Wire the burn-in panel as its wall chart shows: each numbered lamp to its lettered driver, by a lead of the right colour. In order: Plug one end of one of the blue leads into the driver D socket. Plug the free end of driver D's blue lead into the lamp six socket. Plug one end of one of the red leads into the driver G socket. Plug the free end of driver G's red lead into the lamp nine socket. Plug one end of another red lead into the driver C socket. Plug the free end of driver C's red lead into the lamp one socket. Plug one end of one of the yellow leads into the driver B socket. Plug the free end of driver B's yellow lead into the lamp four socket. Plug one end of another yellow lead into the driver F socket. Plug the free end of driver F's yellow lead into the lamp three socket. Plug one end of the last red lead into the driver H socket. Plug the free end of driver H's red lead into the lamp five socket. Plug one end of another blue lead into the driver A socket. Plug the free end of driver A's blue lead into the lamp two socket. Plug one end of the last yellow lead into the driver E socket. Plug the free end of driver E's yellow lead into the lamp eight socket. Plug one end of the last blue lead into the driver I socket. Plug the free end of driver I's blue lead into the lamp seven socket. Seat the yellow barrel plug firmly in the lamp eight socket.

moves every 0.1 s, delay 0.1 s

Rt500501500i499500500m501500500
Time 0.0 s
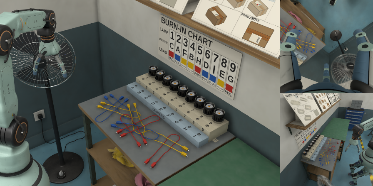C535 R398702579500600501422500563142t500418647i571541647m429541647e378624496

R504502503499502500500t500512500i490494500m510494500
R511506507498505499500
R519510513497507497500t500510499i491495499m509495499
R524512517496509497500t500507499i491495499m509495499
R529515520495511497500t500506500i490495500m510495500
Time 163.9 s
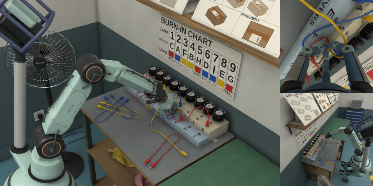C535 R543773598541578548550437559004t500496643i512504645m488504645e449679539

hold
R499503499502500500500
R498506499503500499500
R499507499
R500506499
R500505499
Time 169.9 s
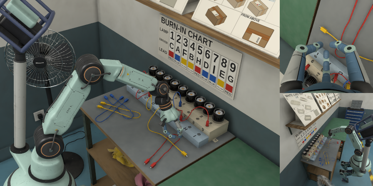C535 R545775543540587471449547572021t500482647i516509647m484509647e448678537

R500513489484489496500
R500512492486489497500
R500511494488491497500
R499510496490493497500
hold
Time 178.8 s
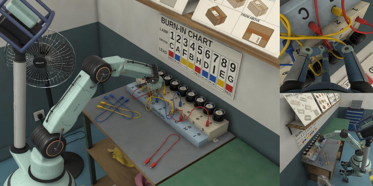C535 R524771646516576563523435572003t500497643i512505646m488504646e452690556

hold
Rt500510493i475488483m524489484
Rt500505496i481492488m518493489
Rt500494501i494499496m506500497
R501502501t500486504i502504500m498505501
Rt500485504i503505500m496506501
Ri503505501m496506501
R500499500t500496501
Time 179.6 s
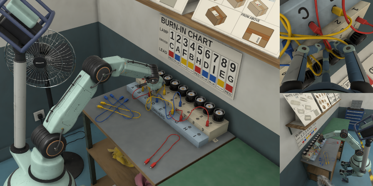C535 R524772646516576563522435572017t500485645i515508646m485508646e453690556

R500493495m499501500
R499486489499500501500t500497502i500499500m500499500
R498482479496501502500t500499501m501499500
R498481470492502504500i499499500
R498483461488503506500t500501499
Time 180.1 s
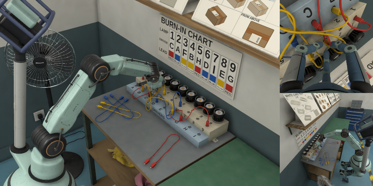C535 R524766640515579560525438575021t500481647i516509647m484509647e449685551

R499487454486503507500
R499491451485503508500
R500495450484503508500
R500497449483504508500
R500499449483504508500
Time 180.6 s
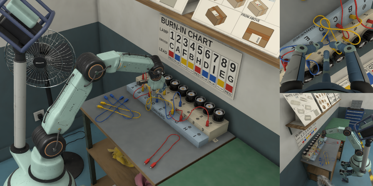C535 R523761613507593537536463586020t500482646i515509647m485509646e448680545

R499501448484503509500
R499503448484503509500
R500505449484504508500
R500506448483504508500
R500507448483503508500
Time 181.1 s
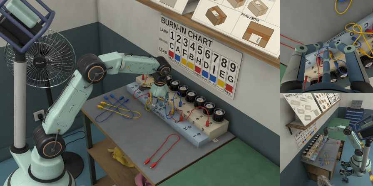C535 R522762584494599509546495589020t500482646i515509647m485509646e450681541

R500508450484503508500
R500510450484504508500
R500511449483504509500
R501512451483503509500
R501514450483503508500
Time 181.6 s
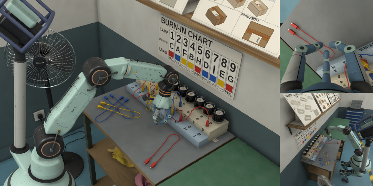C535 R522767556479596481550527582020t500482646i515509647m485509646e457685539

R500517450484503508500
R500518451484503508500
R500519457484503508500
R500519464484503508500
R500519472486503507500
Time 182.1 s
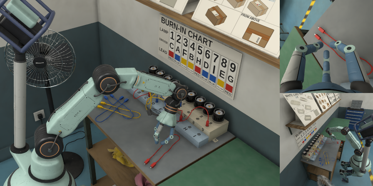C535 R522776530464583457548556567020t500482646i515509647m485509646e467694537

R500517480490502505500
R500510490494501502500
R500503497
hold
hold
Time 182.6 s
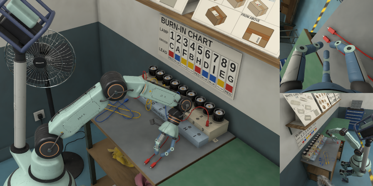C535 R522781523458574448547567558020t500482646i515509647m485509646e471698537

R496505495
R491511489500499500500
R490514487
R491515488500499500500
R493514492
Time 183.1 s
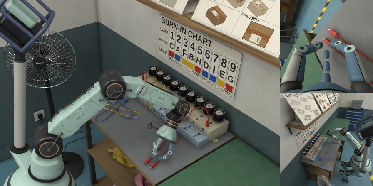C535 R518786518458574447546567558020t500482646i515509647m485509646e470697536

R495513495500499500500
R497511497
R499507499
R500504499
R500503499
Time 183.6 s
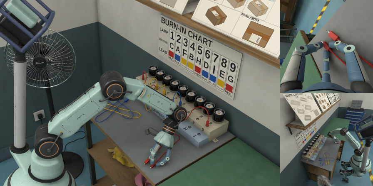C535 R517791516459574447545567559018t500482646i515507646m485507646e471697536

Rt500504500i496500500m503500501
Rm503500501
Rt500504500m503500501
Rt500504500i500503500m499503500
Rt500504500m499504500
